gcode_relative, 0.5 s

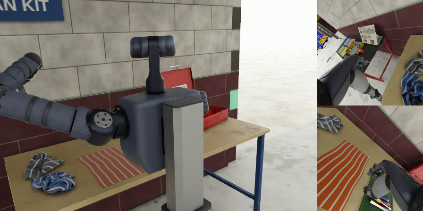R 450 -110 212, 0 0 -100, 100 0 0, 36, tips 15 21 124, 21 72 126, 4 72 126, -13 73 121, -28 74 109. L 520 421 434, 0 0 -100, -54 -84 0, 96, tips 15 12 123, 21 -106 124, 4 -106 125, -13 -107 122, -28 -104 102. Base. Camera -733 538 697, 79 -56 -25, -58 -81 -4

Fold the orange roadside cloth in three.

T1 G91 G1 X-2.8 Y0.2 Z-8.2 A0.0 B0.0 C1.5 S26.6
T1 M100 (thumb) -0.1 8.2 -1.0
T1 M100 (index) 0.0 -5.1 -1.0
T1 M100 (middle) 0.0 -2.1 -1.0
T1 M100 (ring) 0.0 -2.1 0.0
T1 M100 (little) 0.0 -2.2 0.0
T2 G91 G1 X-3.4 Y-17.9 Z-17.0 A0.0 B0.0 C-4.5 S82.6
T2 M100 (thumb) 0.0 -11.0 1.0
T2 M100 (index) 0.0 12.0 1.0
T2 M100 (middle) 0.0 12.0 0.0
T2 M100 (ring) 0.0 12.0 0.0
T2 M100 (little) 0.0 9.0 5.0
M100 (base) 0.0 0.0 0.1
